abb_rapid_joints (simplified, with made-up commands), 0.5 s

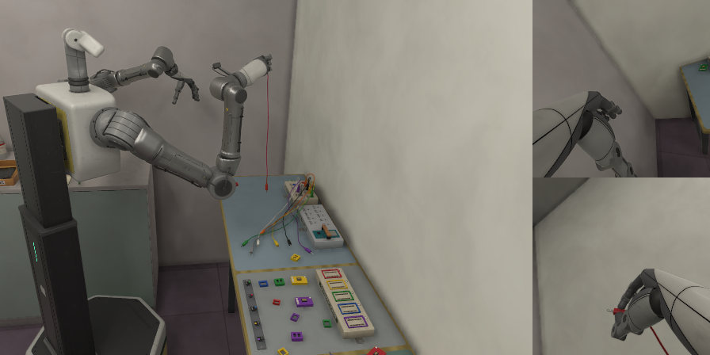R joints 45 21 27 127 -162 69 -124, 651 -277 590, 89 45 -7, 40 -69 60, 0, tips 18 40 122, 20 61 124, 7 49 67, -11 47 60. L joints 62 60 -39 124 59 -97 66, 636 224 334, 0 0 -100, -100 0 0, 104, tips 9 10 133, 25 -112 135, 7 -113 135, -11 -113 131. Torso joints 748. Base. Camera -524 -1474 901, 65 63 -42, 72 -70 5
T_ROB_R: MoveAbsJ [45.4,21.4,26.9,127.4,-161.6,68.9,-124.4], v10, fine, tool0;
T_ROB_R: g_MoveTo 0.0;
T_ROB_R: Set_thumb [18.0,40.3,121.8];
T_ROB_R: Set_index [19.8,61.0,123.7];
T_ROB_R: Set_middle [7.2,48.6,67.2];
T_ROB_R: Set_ring [-11.4,47.2,60.4];
T_ROB_L: MoveAbsJ [62.5,59.7,-39.4,123.8,58.8,-97.0,65.9], v10, fine, tool0;
T_ROB_L: g_MoveTo 103.7;
T_ROB_L: Set_thumb [8.8,9.9,133.1];
T_ROB_L: Set_index [24.9,-112.5,134.8];
T_ROB_L: Set_middle [6.5,-112.6,135.3];
T_ROB_L: Set_ring [-11.3,-113.2,131.3];
Set_torso [748.3];
Set_base [0.0,0.0,0.0];

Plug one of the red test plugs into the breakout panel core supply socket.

T_ROB_R: Set_thumb [23.0,50.3,117.8];
T_ROB_R: Set_index [21.1,51.5,119.2];
T_ROB_R: Set_middle [7.2,47.8,67.8];
T_ROB_R: Set_ring [-11.4,47.1,60.5];
